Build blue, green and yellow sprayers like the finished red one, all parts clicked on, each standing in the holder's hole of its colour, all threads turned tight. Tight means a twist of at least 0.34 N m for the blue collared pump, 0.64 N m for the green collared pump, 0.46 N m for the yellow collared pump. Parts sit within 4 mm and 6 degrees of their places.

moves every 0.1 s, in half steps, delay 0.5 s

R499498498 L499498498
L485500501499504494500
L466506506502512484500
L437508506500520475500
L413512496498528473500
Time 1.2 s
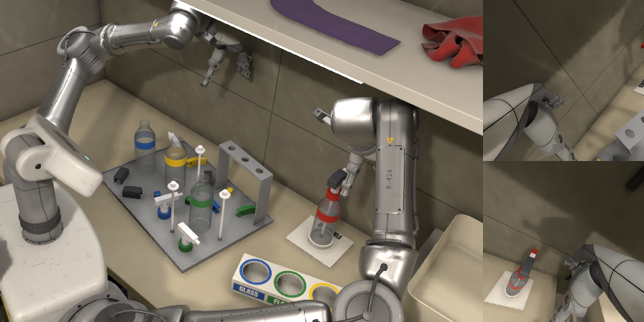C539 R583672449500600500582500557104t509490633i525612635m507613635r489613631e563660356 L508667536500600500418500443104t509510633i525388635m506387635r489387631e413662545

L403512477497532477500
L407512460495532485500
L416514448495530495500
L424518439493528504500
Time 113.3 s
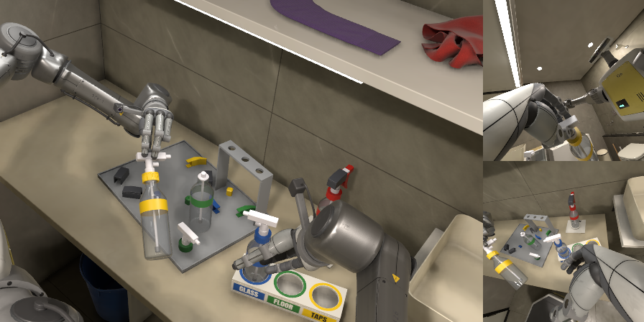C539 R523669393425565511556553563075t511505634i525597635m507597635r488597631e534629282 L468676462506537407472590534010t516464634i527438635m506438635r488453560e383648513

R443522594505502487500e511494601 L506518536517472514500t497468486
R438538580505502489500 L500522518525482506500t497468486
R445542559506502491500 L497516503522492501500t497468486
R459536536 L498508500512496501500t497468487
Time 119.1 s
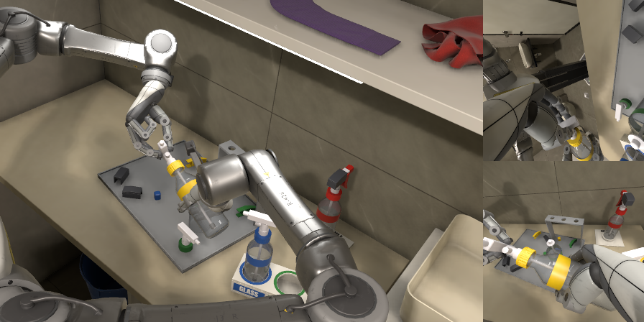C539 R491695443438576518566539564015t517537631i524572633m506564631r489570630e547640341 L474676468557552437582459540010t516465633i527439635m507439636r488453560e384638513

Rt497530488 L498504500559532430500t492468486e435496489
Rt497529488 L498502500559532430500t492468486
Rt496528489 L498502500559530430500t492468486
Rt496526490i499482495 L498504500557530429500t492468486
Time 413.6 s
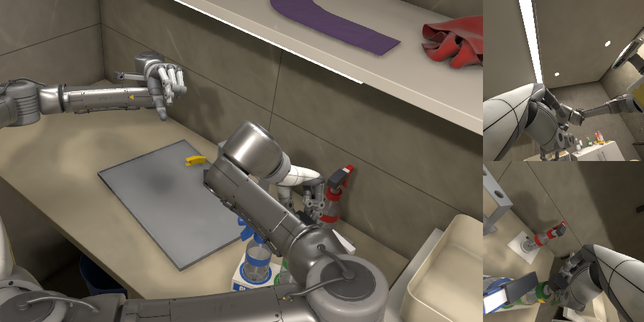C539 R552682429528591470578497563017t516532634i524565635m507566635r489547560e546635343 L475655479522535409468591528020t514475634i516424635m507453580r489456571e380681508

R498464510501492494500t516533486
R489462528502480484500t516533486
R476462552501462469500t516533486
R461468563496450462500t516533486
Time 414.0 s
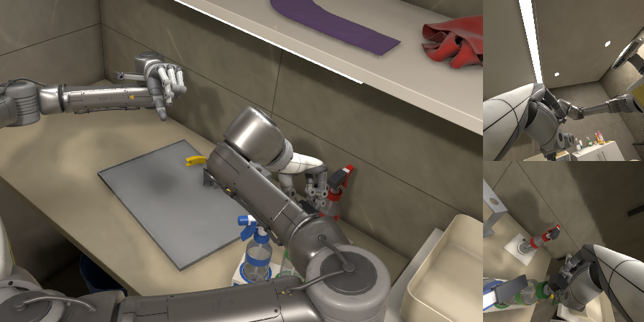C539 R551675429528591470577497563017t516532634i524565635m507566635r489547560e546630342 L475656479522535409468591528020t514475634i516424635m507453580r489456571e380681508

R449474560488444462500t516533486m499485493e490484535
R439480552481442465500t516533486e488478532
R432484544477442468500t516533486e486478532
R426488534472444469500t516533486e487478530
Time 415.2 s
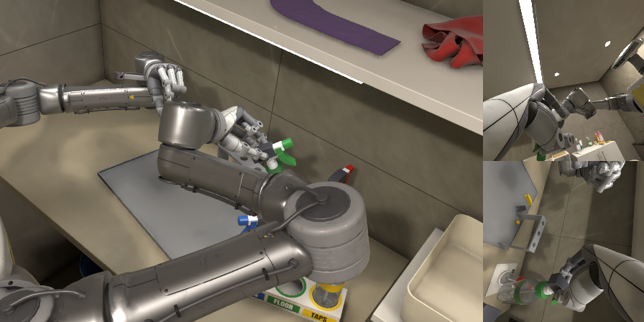C539 R525660455584554504491506599017t516533634i524565635m507566635r489547560e539617358 L475656479522535409468591528020t514475634i516424635m507453580r489456571e380681508

R399514503461444493500t516533486e469460526 L525540533485516564500t501488497i502511497m500500498r500500498
R403520504462446506500t516533486e470468524 L519548517487514557500t500502501i500499501m500500501r500500501
R406524505463450518500t516533486 L510548494491510541500t500494499i501506499m500500499r500499499
R425524505470460524500t516533486 L502536474496506526500t498509503i498490503m500500502r500500502
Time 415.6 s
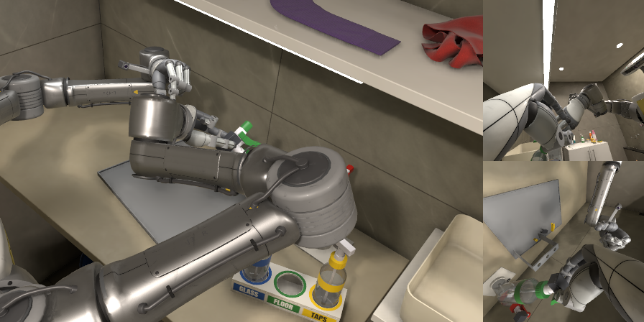C539 R506660459587542525458537583017t516533634i524565635m507566635r489547560e534609365 L477654483509534406451583525008t516467633i517432634m507453579r489456570e383676509

R451520507478474526500t515533486 L496520464t499506501
R478514505485488521500t515533486 L495506470
R493506503t515533486
R499500498499500504500t515533486 L499498494
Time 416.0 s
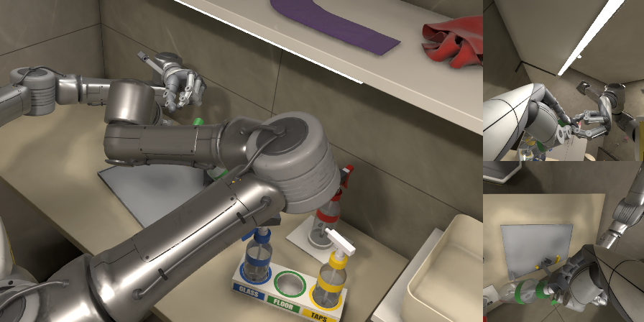C539 R485665461573551545432557546017t516533634i524565635m507566635r489547560e527601371 L480662489486522403422558524003t516463633i518436634m507453579r489457570e391672509

Rt515533486
Rt515533486
Rt515533486
Rt515533486
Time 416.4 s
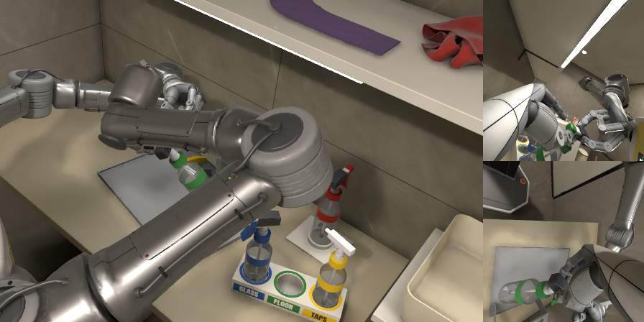C539 R475669463557568547418551525017t516533634i524565635m507566635r489547560e525601373 L480666484483520404418552525013t515470634i516429636m507453580r489457571e389674509

Rt515533486 L499498496
Rt515533486 L498502489
Rt515533486 L498506483
Rt515533486 L496506481
Rt515533486 L496502481
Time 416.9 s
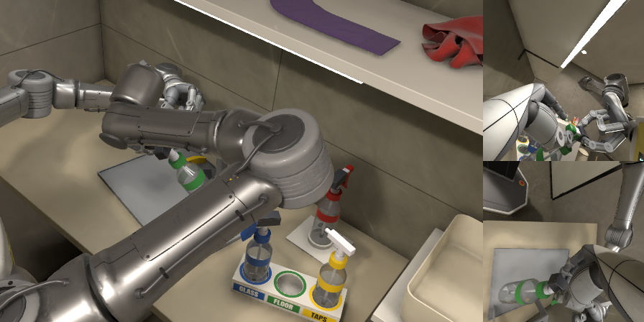C539 R475669463556568547417550526017t516533634i524565635m507566635r489547560e525601373 L480666483483520404419552525013t515470634i516429636m507453580r489457571e389674509

Rt515533486 L496500483
Rt515533486 L497500487
Rt515533486 L498500491
Rt515533486
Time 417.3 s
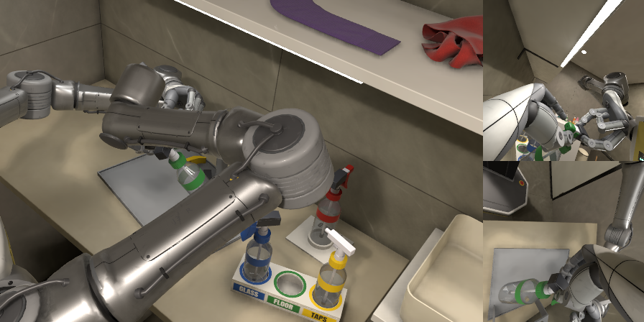C539 R475670463556568547417550526017t516533634i524565635m507566635r489547560e526601373 L480667482483520404419552525013t515470634i516429636m507453580r489457571e388674509

Rt515533486 L499498496
Rt515533486 Lt500497501i500505500
Rt515533486 Lt501495501i501506500
Rt515533486 Lt501495500i501507499
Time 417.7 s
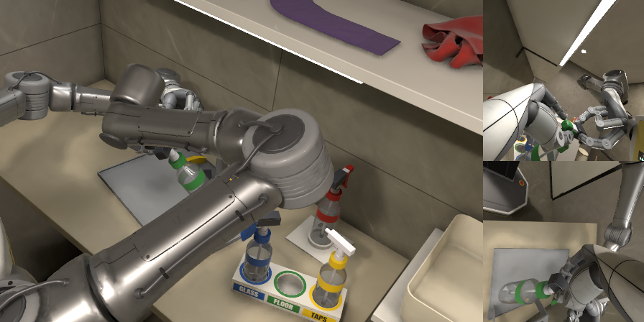C539 R475669463556568547417550526017t516533634i524565635m507566635r489547560e526601373 L479668479483520404419552525013t515470634i516429636m507453580r489457571e387675509

Rt515533486 Lt501494500i501507500
Rt515533486 Lt501494500i500506500
Rt515533486 Lt500498500i499500500
Rt515533486 Lt501489496i502512495m500500499r500500499
Rt515533486 Lt502478491i504523490m500500496r500500497
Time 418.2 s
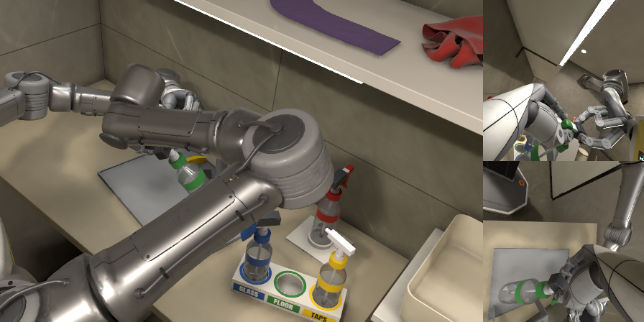C539 R475670463556568547417550526017t516533634i524565635m507566635r489547560e526601373 L479668479483520404419552525008t516467635i517433636m507453580r489457571e387675509

Rt515533486 Lt503470486i506531485
Rt515533486 Lt503470487m500500497r500500497
Rt515533486 Lt503471487m500500497r500500497
Rt515533486 Lt503471487i506531485m500500497r500500497
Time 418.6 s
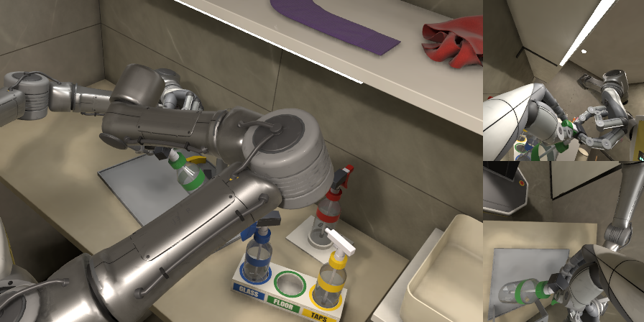C539 R475670463556568547417550526017t516533634i524565635m507566635r489547560e526601373 L479668479483520404419552525004t516464635i517435636m507453580r489457571e387675509

Rt515533486 Lt503471487m500500497r500500497
Rt515533486 Lt503471487m500500497r500499497
Rt515533486 Lt503471487m500500497r500499497
Rt515533486 Lt501485495i503516494m500500499r500500499
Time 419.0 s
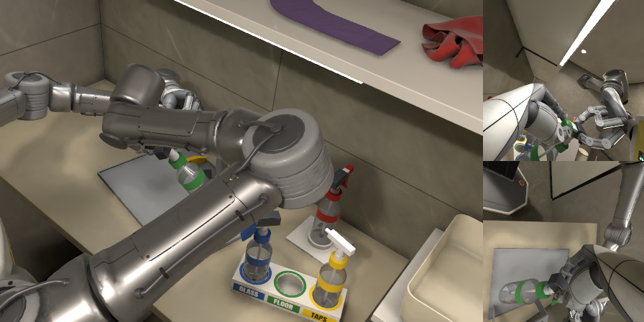C539 R475670463556568547417550526017t516533634i524565635m507566635r489547560e526601373 L479668479483520403419552525001t516462634i517437635m507453576r489457568e387675509

Rt515533486 Lt500501500i500501500m500500502r500501502
Rt515533486 Li500499500
Rt515533486
Rt515533486 Lt500500499i500500499
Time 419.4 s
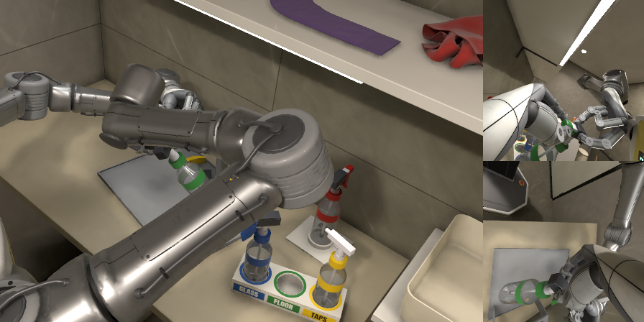C539 R475670463556568547417550526017t516533634i524565635m507566635r489547560e526601373 L479668479483520403419552525001t516462634i517437635m507452572r489456564e386675509

Rt515533486 Li500500499
Rt515533486 Lt499504500i499496500
Rt515533486 Lt499509500i499491500m500500502r500500503
Rt515533486 Lt498510501i499489500r500500504
Rt515533486 Li500493500m500500502r500500504
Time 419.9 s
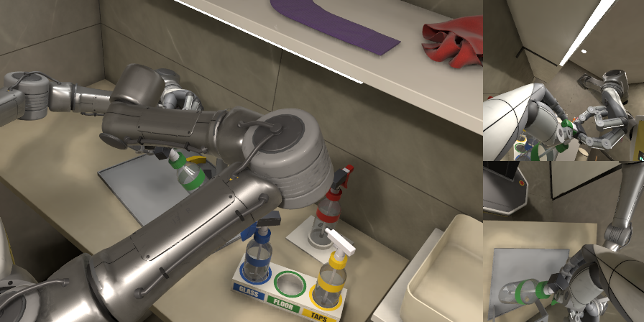C539 R475670463556568547417550526017t516533634i524565635m507566635r489547560e526601373 L479668479483520404419552525005t516465634i517434636m507452574r489457565e386675509

Rt515533486 Lm500500502r500500503
Rt515533486 Lt500501500m500500502
Rt515533486 L502496509m500500502
Rt515533486 L505492530m499500502
Rt515533486 L509488543
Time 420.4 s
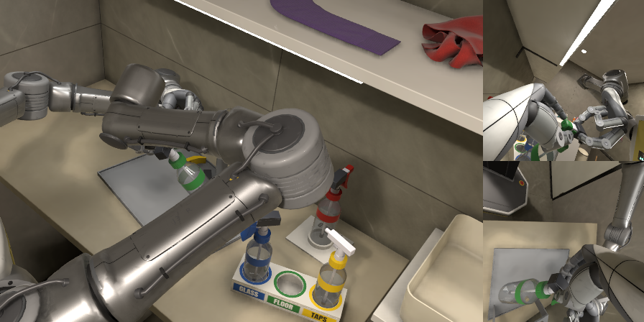C539 R475670463556568547417550526017t516533634i524565635m507566635r489547560e526601373 L479668479483520404419552525016t515472634i516426635m507452575r489457568e387675509

Rt515533486 L509488541m500500502
Rt515533486 L506490528
Rt515533486
Rt514533486 L498496500
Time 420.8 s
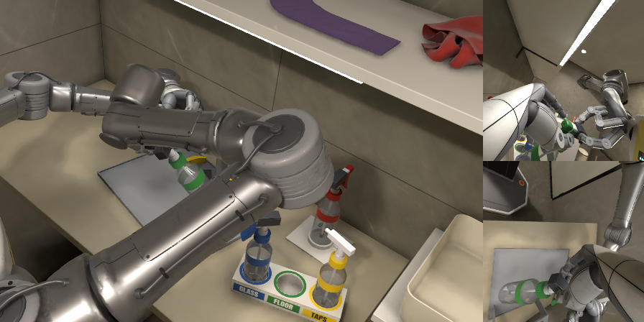C539 R475669463556568547417550526017t516533634i524565635m507566635r489547560e526601373 L479668480483520404419552525021t514475634i517423635m507452578r489457571e387675509

Rt514533486
Rt514533486
R502498499t514533486
R518500504507514497500t514533486
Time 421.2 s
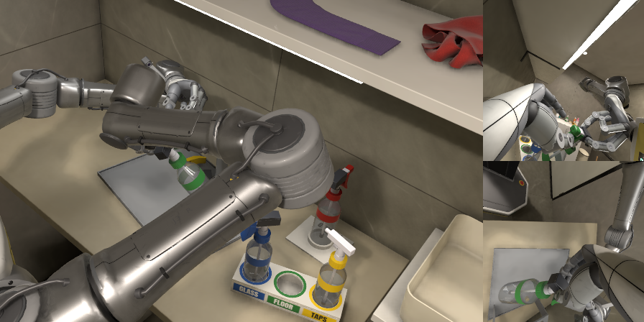C539 R475670463556568547417550526017t516533634i524565635m507566635r489547560e526601373 L481666489483520403419552525021t514475634i517423635m507453580r489457571e392673509

R537500509515530495500t514533486
R559502512522544495500t514533486
R575500511528554496500t514533486
R582498509531560497500t514533486
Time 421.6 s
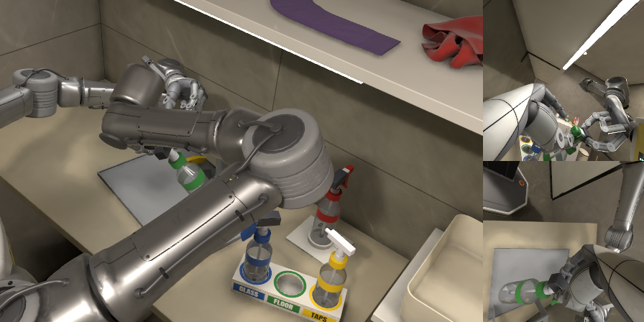C539 R475669463556568547417550526017t516533634i524565635m507566635r489547560e525601373 L481666489483520404419552525021t514475634i517423635m507453580r489457571e392673509

R583496503531562499500t514533486
R587492498532562503500t514533486 L499498496
R586492491534560506500t514533486
R589492488533560508500t514533486e517530488
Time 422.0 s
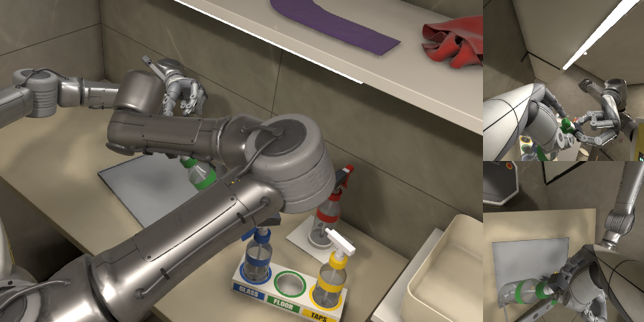C539 R482670465566563541425549545017t516532634i524565635m507566635r489547560e527604373 L481666489483520404419552525021t514475634i517423635m507453580r489457571e392673509

R590490484533560508500t514533486e515526489
R587490479531560509500t514533486e515526487
R586490475532560514500t514533486e516528485
R587490469531560515500t514533486e517526479
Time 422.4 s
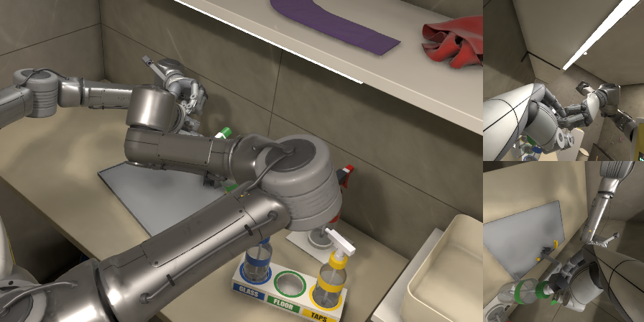C539 R501669466580557521454534582017t516532634i524565635m507566635r489547560e531611372 L481666489483520404419552525021t514475634i517423635m507453580r489457571e392673509

R587492463531558515500t514533486e518526475
R585494454529558517500t514533486e519526470
R582496447528558521500t514533486e518524467
R578502436525558524500t514533486e520522457
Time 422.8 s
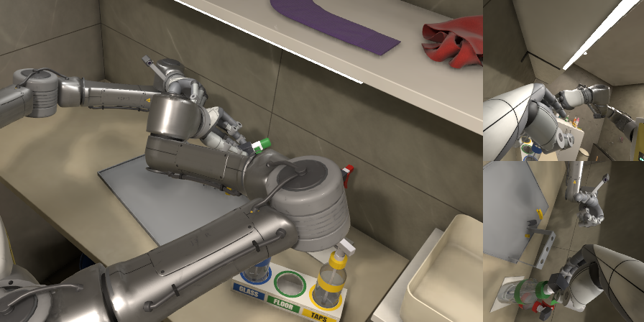C539 R520668462580560499493510599017t516532634i524565635m507566635r489547560e535617369 L481666489483520404419552525021t514475634i517423635m507453580r489457571e392673509

R571508426520554527500t514533486e520518449
R552516418512546527500t514533486
R532524415506536526500t514533486
R512522431499522520500t514533486
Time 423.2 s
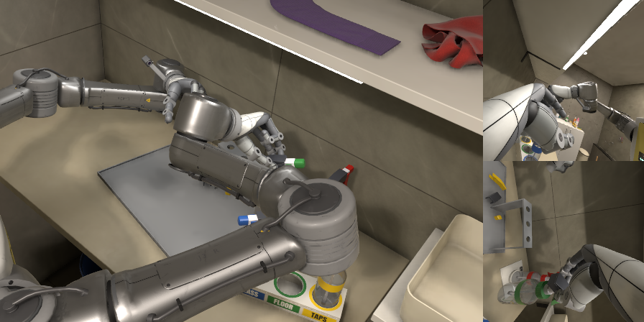C539 R537667455567572482535490593017t516532634i524565635m507566635r489547560e539622363 L481666489483520404419552525021t514475634i517423635m507453580r489457571e392673509

R499516452497508514500t514533486
R493508476496502507500t514533486
R496502491t514533486
Rt514533486
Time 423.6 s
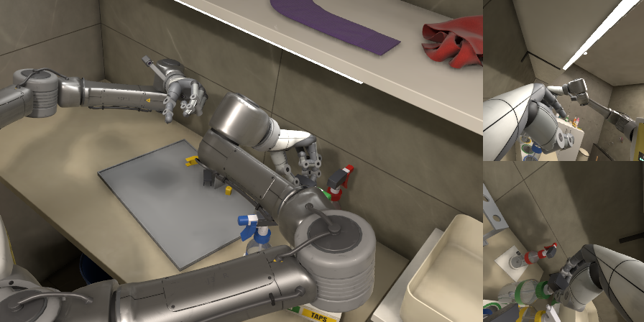C539 R551670440542587472570489570017t516532634i524565635m507566635r489547560e543626351 L481666489483520404419552525021t514475634i517423635m507453580r489457571e392673509

Rt514533486
Rt514533486
Rt514533486
Rt514533486
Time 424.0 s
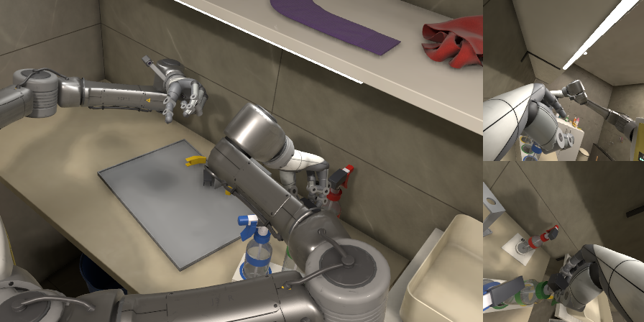C539 R552674429529590469578497563017t516532634i524565635m507566635r489547560e545628343 L481666489483520404419552525021t514475634i517423635m507453580r489457571e392673509

R499502498t514533486
R497510495t514533486
R497516495t514533486
R497512495t514533486
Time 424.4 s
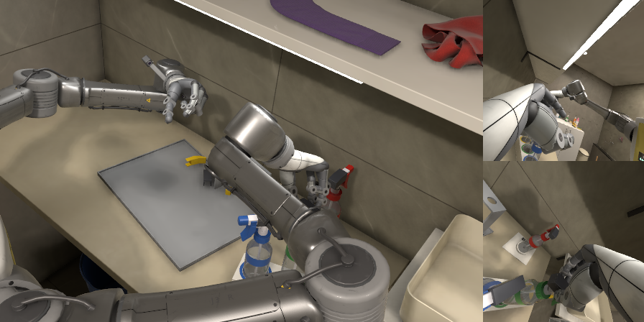C539 R552674429528590468578498563017t516532634i524565635m507566635r489547560e545628343 L481666489483520404419552525021t514475634i517423635m507453580r489457571e392673509

R499506498t514533486
R499504498t514533486
R499508498t514533486
R499510498t514533486
R499508498t514533486
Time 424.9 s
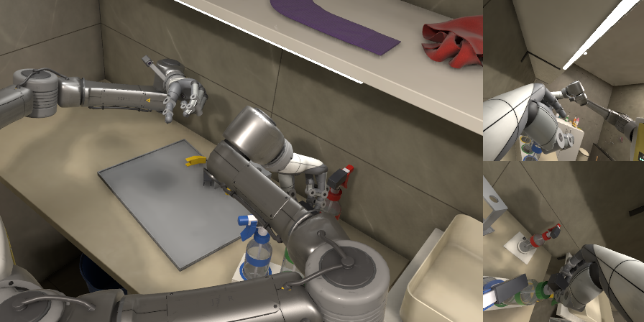C539 R552676429529590468578498563017t516532634i524565635m507566635r489547560e545629343 L481666489483520404419552525021t514475634i517423635m507453580r489457571e392673509

Rt514533486
Rt514533486
Rt514533487
Rt514533487
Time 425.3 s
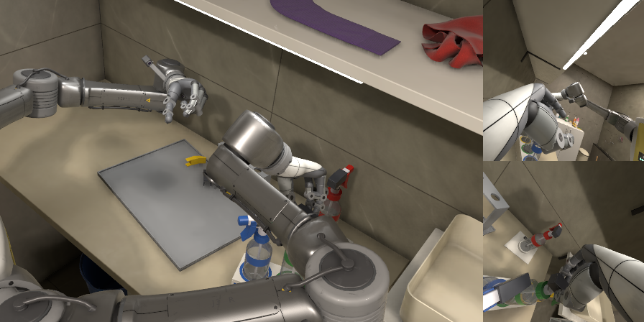C539 R552678429529590468578498563017t516532634i524565635m507566635r489547560e546630343 L481666489483520404419552525021t514475634i517423635m507453580r489457571e392673509

R500502498t514533486
R500512498t514533486
R499522498t514533486
R499528498t513533487
R499530498t513533487e501514504
R499526498t513533486
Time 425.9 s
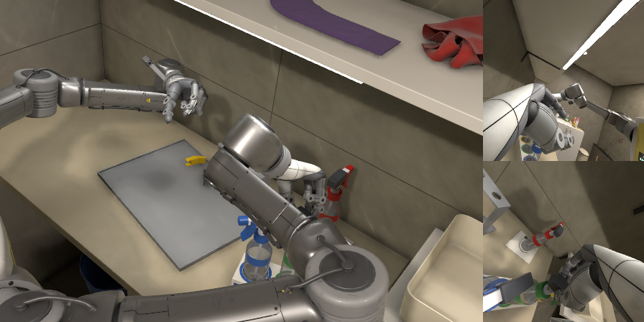C539 R552680429529590468578498563017t516532634i524565635m507566635r489547560e546631343 L481666489483520404419552525021t514475634i517423635m507453580r489457571e392673509

R499514498t513533486
R499506498t513533486
Rt513533487
Rt513533487
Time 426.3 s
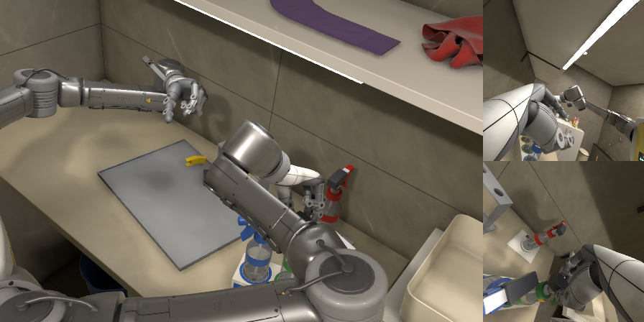C539 R552684429529590468578498563017t516532634i524565635m507566635r489547560e546633343 L481666489483520404419552525021t514475634i517423635m507453580r489457571e392673509

Rt513533487
Rt509520494i499489496m500491496
Rt502504499i500498499m500498499
Rt500499500i500501500m500501500
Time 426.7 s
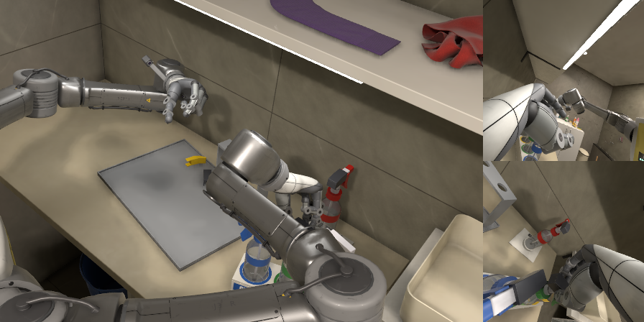C539 R552688429529590468578498563017t516532634i524565635m507566635r489547560e546635344 L481666489483520404419552525021t514475634i517423635m507453580r489457571e392673509

hold
Ri500501500m500501500
Rt500500499i500501500m500501500
Rt500497500i500504500m500504500
Rt499494500i500509500m500508500r500498504
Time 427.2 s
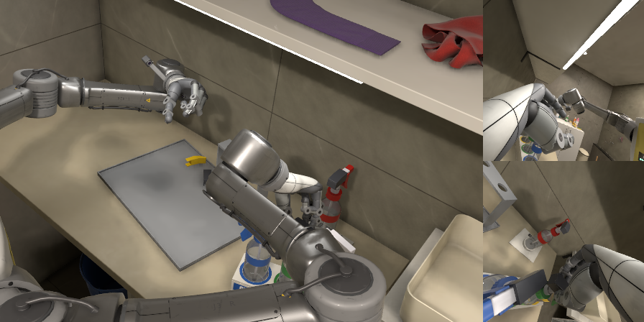C539 R552688429529590468578498563019t515531634i525566635m507566635r489547560e546635344 L481666489483520404419552525021t514475634i517423635m507453580r489457571e392673509

Rr500499505
Rt500497500i501505500r500499506
Rt500500499r500499506
Rt500501500r500499505
R498490500r500498504 L498500500505500495500t500497500i499503500
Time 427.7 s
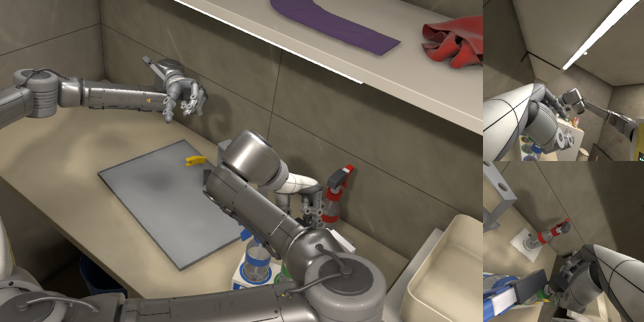C539 R552688429529590468578498563025t515528634i525569636m507570635r489547560e546635344 L481666489483520404419552525021t514475634i517423635m507453580r489457571e392673509

R493468503 L495504505518498484500t500494499i500506499
R491452504 L492512517533498473500t500499500i500501500
R490450506r500500501 L488528534546498461500t500498500i500503500
R493462504 L485542546551496456500t500501500i500499500
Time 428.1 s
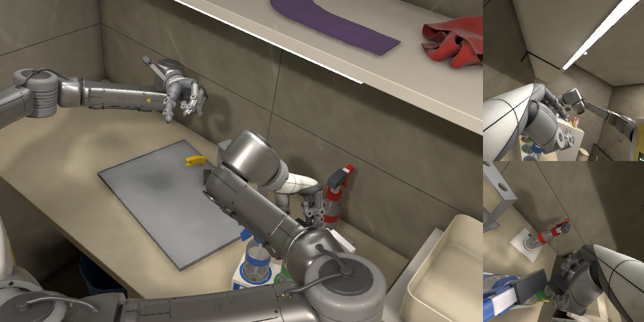C539 R552688429529590468578498563035t514525634i525576636m507576635r489545568e546635344 L481666489483520404419552525021t514475634i517423635m507453580r489457571e392673509

R496478501 L483552554554496453500
L483558558556498453500t500501500
L485564558556498455500
L485568558556496453500
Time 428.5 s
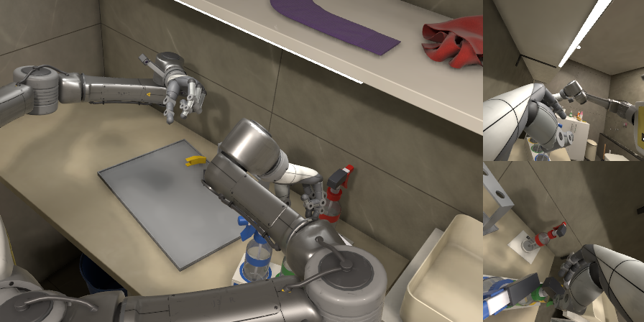C539 R551682430529590468578498563034t514525634i526576636m507576635r489543571e546632344 L480669492488538408426559533016t515472634i517426635m507453580r489457571e393671509

L486572558556496453500
L486576560556498453500
L488580561556498453500
L493584558554496453500
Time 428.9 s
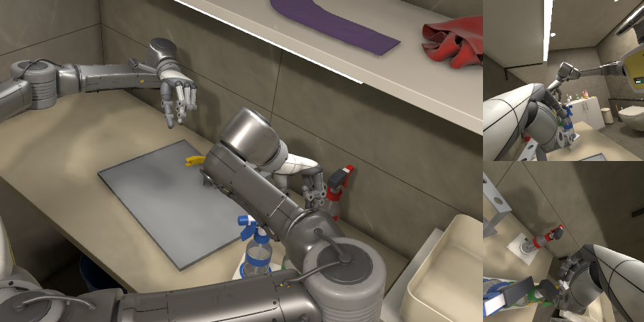C539 R550678430529590468578498563034t514525634i526576636m507576635r489544571e545630345 L478683505510571430446563556016t515472634i517426635m507452580r489457571e392668510

L496588554554496455500
L500590551554496455500
L510592545553496457500
L515584534546496461500
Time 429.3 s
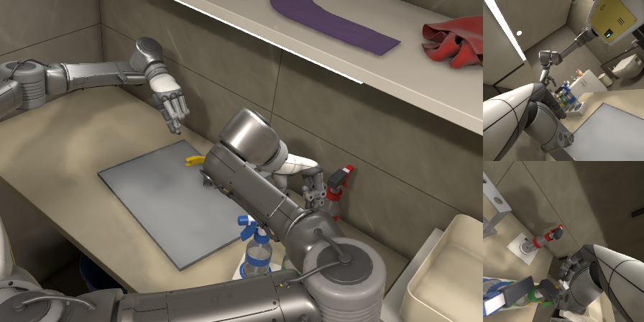C539 R550678430529590468578498563034t514525634i526576636m507576635r489544571e545630345 L477699520538584462465551578017t515472634i517426635m507452580r489457571e385669511

L516560518533496473500
L515536506520498484500
L509514498510500492500
hold
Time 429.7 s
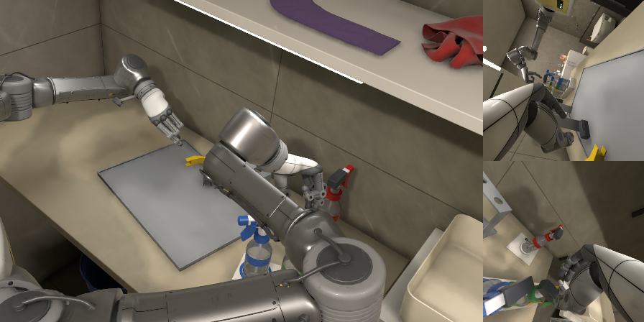C539 R550678430529590468578498563034t514525634i526576636m507576635r489544571e545630345 L478718534566575495476528593017t515472634i517426635m507452580r489457571e376678509

hold
hold
hold
L511510496
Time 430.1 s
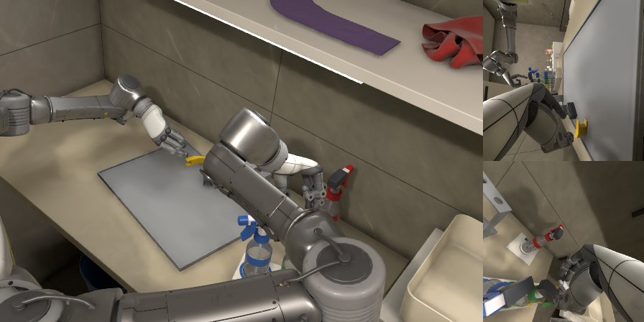C539 R550678430529590468578498563034t514525634i526576636m507576635r489544571e545630345 L481730538578561510478512597017t515472634i517426635m507452580r489457571e374687505

L519522498498500500500
L523528499
L521526499
L519522498
L513518499
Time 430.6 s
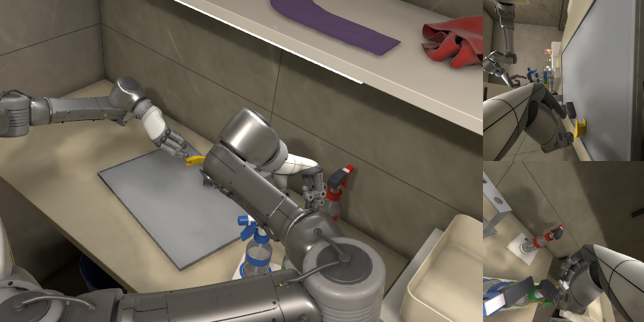C539 R550678430529590468578498563034t514525634i526576636m507576635r489544571e545630345 L481730538579561511478511597017t515472634i517426635m507452580r489457571e374688505

L507510497
L501502496
hold
Lt500499500
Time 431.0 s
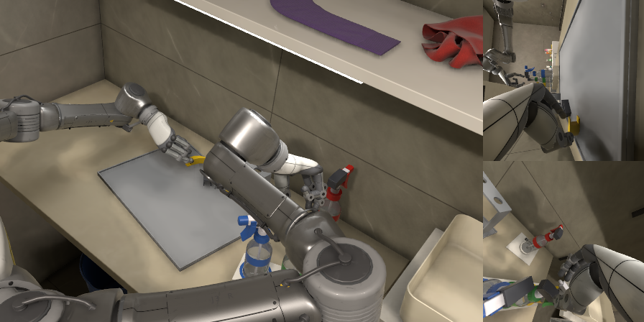C539 R550678430529590468578498563034t514525634i526576636m507576635r489544571e545630345 L486736539579561510478513597017t515472634i517426635m507452580r489457571e381691503

Lt501496500i500503500
hold
Lt501496500i500503500
Lt501497500i500503500
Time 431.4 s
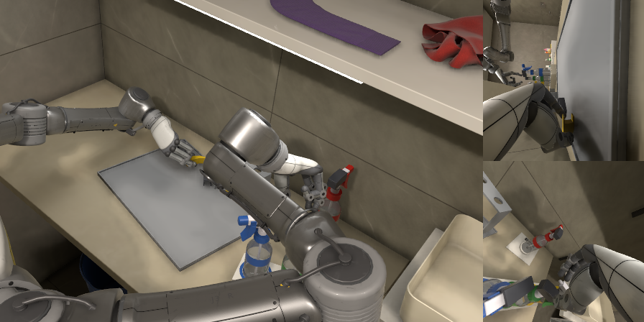C539 R550678430529590468578498563034t514525634i526576636m507576635r489544571e545630345 L488739539579561510478512597017t515472634i517426635m507452580r489457571e385692502

Lt501497500i500503500
Lt501497500i500503500
Lt501497500i500504500
Lt501497500
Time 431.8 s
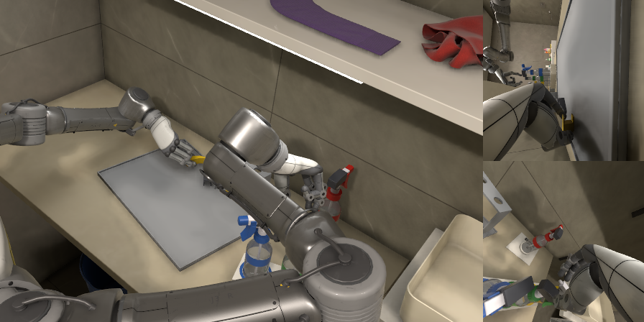C539 R550678430529590468578498563034t514525634i526576636m507576635r489544571e545630345 L488739539579561510478512597011t515469634i517429635m507453580r489457571e384692502

Lt501497500i500504500
Lt500501500i499500500
Lt500497499i500504499m500500499
Lt500492497i501508497m500500496r500500497
Lt501489497i502511497
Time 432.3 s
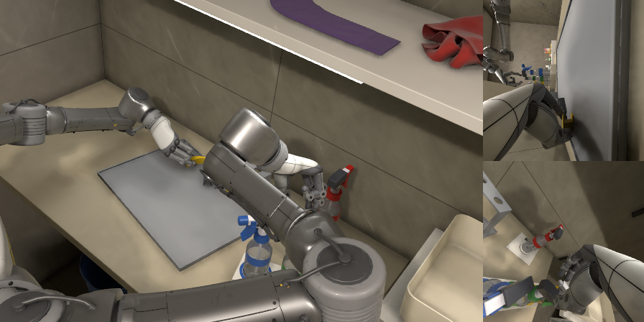C539 R550678430529590468578498563034t514525634i526576636m507576635r489544571e545630345 L488739539579561510478512597006t516465634i517432635m507452580r489457571e384692502

Lt501490497i502509497m500500497r500500497
Lt500490497m500500497r500500497
Lt501490497m500500497r500500497
Lt501490497m500500497r500500497
